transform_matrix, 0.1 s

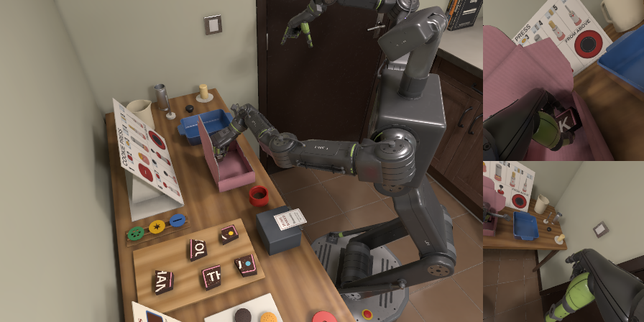R 436 -398 350, 0 0 -100, 100 0 0, 72, tips 15 -12 123, 15 106 124, 6 43 74, -10 40 66, -21 39 60. L 655 24 39, 16 15 -98, -73 -65 -22, 24, tips 15 -19 124, 15 -72 125, 6 -44 68, -10 -41 61, -21 -40 55. Base. Camera 174 921 942, 28 -67 -68, -94 -34 -6
right matrix: -0.001 1.000 -0.002 0.436 1.000 0.001 0.002 -0.398 0.002 -0.002 -1.000 0.350; gripper: 0.072; thumb: 0.015 -0.012 0.123; index: 0.015 0.106 0.124; middle: 0.006 0.043 0.074; ring: -0.010 0.040 0.066; little: -0.021 0.039 0.060
left matrix: 0.669 -0.726 0.159 0.655 -0.744 -0.651 0.154 0.024 -0.009 -0.221 -0.975 0.039; gripper: 0.024; thumb: 0.015 -0.019 0.124; index: 0.015 -0.072 0.125; middle: 0.006 -0.044 0.068; ring: -0.010 -0.041 0.061; little: -0.021 -0.040 0.055
base: 0.000 0.000 0.000

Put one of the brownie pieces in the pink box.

right matrix: -0.001 1.000 -0.002 0.436 1.000 0.001 0.001 -0.398 0.001 -0.002 -1.000 0.350; index: 0.016 0.106 0.124
left matrix: 0.668 -0.726 0.161 0.656 -0.744 -0.650 0.154 0.026 -0.007 -0.223 -0.975 0.026; gripper: 0.008; thumb: 0.014 -0.025 0.123; index: 0.015 -0.068 0.125
